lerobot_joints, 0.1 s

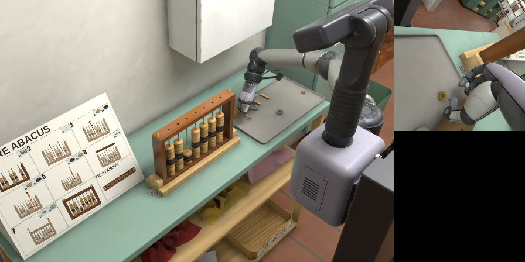R joints 92 48 63 57 -38 -81 -112, 512 -264 34, 0 1 -100, -30 95 1, 14, tips 14 20 90, 14 58 92, 5 37 62, -8 34 56. Torso joints 720. Base. Camera -277 762 1086, 54 -52 -66, -70 -71 0
{"j1.pos": 91.7, "j2.pos": 48.5, "j3.pos": 63.4, "j4.pos": 56.9, "j5.pos": -37.6, "j6.pos": -81.0, "j7.pos": -112.1, "grip.pos": 18, "thumb_x.pos": 14.2, "thumb_y.pos": 20.4, "thumb_z.pos": 90.5, "index_x.pos": 14.1, "index_y.pos": 58.0, "index_z.pos": 91.7, "middle_x.pos": 5.2, "middle_y.pos": 36.5, "middle_z.pos": 62.4, "ring_x.pos": -8.1, "ring_y.pos": 33.8, "ring_z.pos": 55.8, "t1.pos": 719.6, "forward.pos": 0.0, "left.pos": 0.0, "turn_left.pos": 0.0}

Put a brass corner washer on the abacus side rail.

{"j1.pos": 90.8, "j2.pos": 47.4, "j3.pos": 63.3, "j4.pos": 55.0, "j5.pos": -37.9, "j6.pos": -82.0, "j7.pos": -114.7, "grip.pos": 18, "thumb_x.pos": 14.0, "thumb_y.pos": 20.7, "thumb_z.pos": 90.1, "index_x.pos": 13.6, "index_y.pos": 58.1, "index_z.pos": 91.5, "middle_x.pos": 5.2, "middle_y.pos": 36.8, "middle_z.pos": 62.8, "ring_x.pos": -8.1, "ring_y.pos": 33.8, "ring_z.pos": 55.9, "t1.pos": 719.6, "forward.pos": 0.1, "left.pos": 0.0, "turn_left.pos": 0.0}
